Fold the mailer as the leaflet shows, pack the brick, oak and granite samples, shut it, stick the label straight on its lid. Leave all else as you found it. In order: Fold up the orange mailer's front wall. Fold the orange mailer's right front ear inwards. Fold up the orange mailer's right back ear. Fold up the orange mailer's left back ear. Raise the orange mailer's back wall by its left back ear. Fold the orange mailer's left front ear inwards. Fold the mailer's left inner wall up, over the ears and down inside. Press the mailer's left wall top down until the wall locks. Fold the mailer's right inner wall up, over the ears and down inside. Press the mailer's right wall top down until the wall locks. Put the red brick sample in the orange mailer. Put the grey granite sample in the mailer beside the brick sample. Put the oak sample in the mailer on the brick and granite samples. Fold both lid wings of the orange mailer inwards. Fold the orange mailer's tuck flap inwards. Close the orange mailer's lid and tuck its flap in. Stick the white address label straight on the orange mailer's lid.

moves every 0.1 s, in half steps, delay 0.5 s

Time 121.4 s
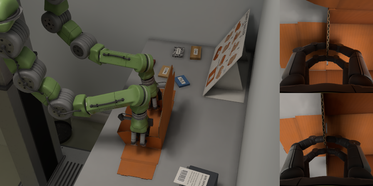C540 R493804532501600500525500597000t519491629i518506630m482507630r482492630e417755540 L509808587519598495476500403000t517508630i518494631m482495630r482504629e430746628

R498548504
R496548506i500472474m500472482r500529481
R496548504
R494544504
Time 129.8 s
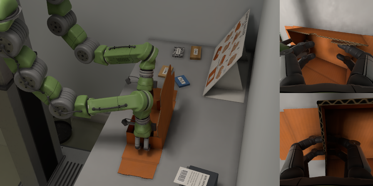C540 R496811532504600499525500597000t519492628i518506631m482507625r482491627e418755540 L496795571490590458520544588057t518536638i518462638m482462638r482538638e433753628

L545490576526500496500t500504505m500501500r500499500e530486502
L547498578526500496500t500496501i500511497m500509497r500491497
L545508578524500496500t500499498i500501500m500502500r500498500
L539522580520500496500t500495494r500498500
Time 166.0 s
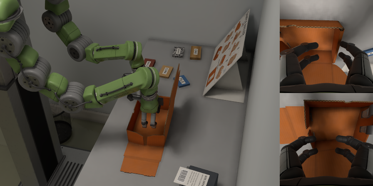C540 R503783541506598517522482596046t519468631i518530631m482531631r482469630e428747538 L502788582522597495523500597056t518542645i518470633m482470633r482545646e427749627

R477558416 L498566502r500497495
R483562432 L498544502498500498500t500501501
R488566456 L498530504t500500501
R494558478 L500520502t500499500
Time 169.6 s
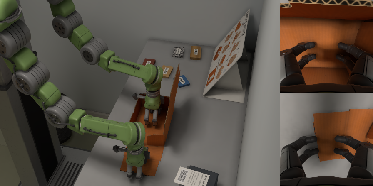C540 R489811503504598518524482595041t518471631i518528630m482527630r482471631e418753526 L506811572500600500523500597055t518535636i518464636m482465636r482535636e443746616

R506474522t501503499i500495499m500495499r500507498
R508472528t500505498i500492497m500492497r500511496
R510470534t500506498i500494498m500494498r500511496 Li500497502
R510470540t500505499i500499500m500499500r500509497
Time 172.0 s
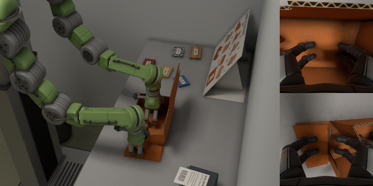C540 R491808532508594533522466591040t518472631i518528630m482528631r482472630e413756534 L506811572501600499523500597055t519535635i518464636m482464636r482536636e443746616

R492466460490500504500t500501500i500498499m500499500r500502499
R488482446482500506500t500503499i500495498m500496498r500506497
R490496446480500506500t500503499i500494498m500495498r500507497
R492506454482500506500t500504499i500494498m500494498r500506498
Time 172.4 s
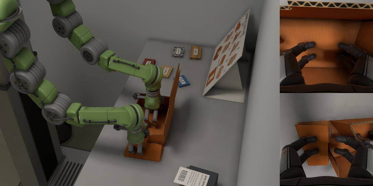C540 R490805531508594533522466591041t518472630i518528631m482528631r482471631e413756534 L506811572501600499523501597055t519535635i518465636m482464636r482536635e443746616

R494510466484498504500t500504499i500495498m500494498r500505498 Li500496502r500499501
R496508474486500504500t500501501i500501502m500501502r500499502
R498504484t500499501i500500501m500500501r500501501
Rt500499501i500503502m500503502r500498502 Lt500499502
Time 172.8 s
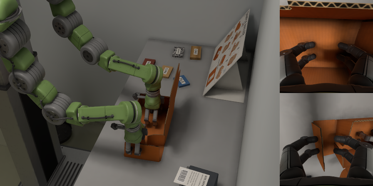C540 R488798522506597524523475594035t518474630i518525630m482525630r482474630e414755532 L506811572501600499523501597055t519535635i518465636m482464636r482536635e443746616

hold
Lm500501500
Rt500503500i500499500m500499500r500501500
R502502502500498500500i500498499r500502499 Lr500499501
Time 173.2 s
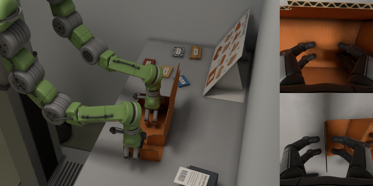C540 R486800514503599514524486596028t518477630i518521629m482521629r482478629e414754532 L506811572501600499523500597055t519535635i518464636m482464636r482536635e443746616

R502502506t500507498i500491497m500491497r500509497
R502502506498498500500t500503500i500497500m500497500r500503500
Rt500503501i500496501m500496501r500504501
Ri500497502m500497502r500503502 Lt500500502
Rt500502501i500496501m500496501r500504501
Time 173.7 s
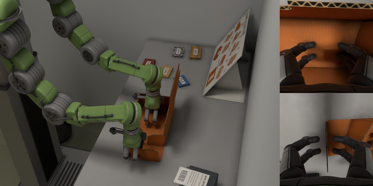C540 R486800514503599514524486596029t518478630i518523630m482522630r482478630e414754532 L506811572501600500523500597055t519535635i518464636m482464636r482536635e443746616

Rt500504500i500495500m500495500r500505500 Lr500498501
Rt500504500i500495500m500495500r500505500 Li500496502
Rt500504500i500495500m500495500r500505500
Rt500504500i500495500m500495500r500505500 Lm500501500
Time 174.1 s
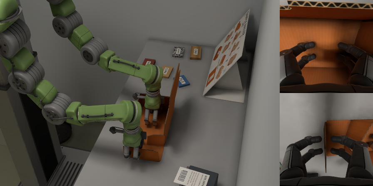C540 R486800515503599513523487597019t518483631i518517630m482518630r482483630e414755532 L506811572501600500523500597055t519535635i518464636m482464636r482536636e443746616

Rt500504500i500495500m500495500r500505500
Rt500504500i500495500m500495500r500505500
Rt500505500i500499500m500499500r500500499
Rt500505499i500500499r500500499 Lt499500502
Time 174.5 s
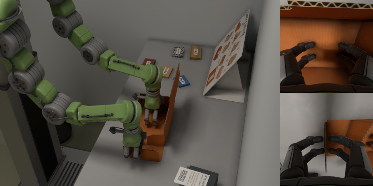C540 R486800515503599513523487596009t518487631i518512631m482512631r482488631e414755532 L506811572501600500523500597055t519535635i518464635m482464636r482536636e443746616

Rt500506495i500488492m500488492r500513492
Rt500513489i500476482m500477482r500524483
R504498502t500518483i500469473m500470473r500529475
R504494506496500502500t500518484i500471474m500471474
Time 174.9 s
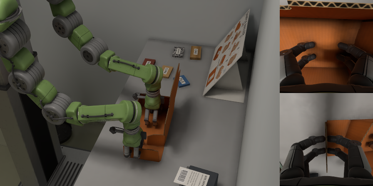C540 R486800515503599513523487596000t518492632i518508632m482508631r482492632e414755532 L506811572501600500523500597055t519535635i518464635m482464636r482536636e443746616

R506488512492500502500 Lt500501502
R506484516490500502500
R508478522488498504500
R510476528486498504500 Li500495502
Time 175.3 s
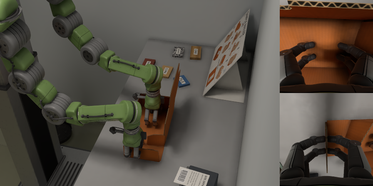C540 R486800515503599513523487596000t518493630i518507630m482507630r482492630e414755532 L506811572501600500523500597055t518535635i518464635m482464635r482536635e443746616

R510474534484500504500
R512474538482500506500
R512476542482500506500 Lr500497501
R512480546482500506500 Lt501501502
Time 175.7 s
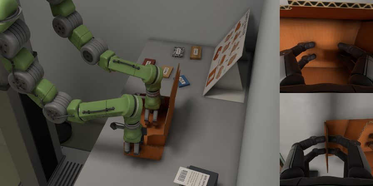C540 R487797517502600506523494597000t518493630i518507630m482507630r482492630e414754534 L506811572501600500523500597055t518535635i518464635m482464635r482536635e443746616

R514486548484498506500
R514490548484498504500
R512494544486500504500
R510498538490500504500t500518486i500470473m500469472
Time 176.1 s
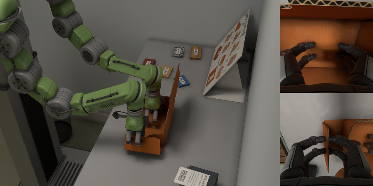C540 R488791522498600491523509597000t518493630i518507630m482507631r482492630e417752538 L506811572501600500523500597055t518535635i518465635m482465635r482536636e443746616

R508502530494500504500 Lt500501502m500500501
R506506522498500502500t500516489i500472477m500472476r500526481
R504508514t500507496i500486492m500486492r500513494e500492504 Lm500499501e494510506
Rt500499500i500499500m500499500r500501500e498492500 Li500495503
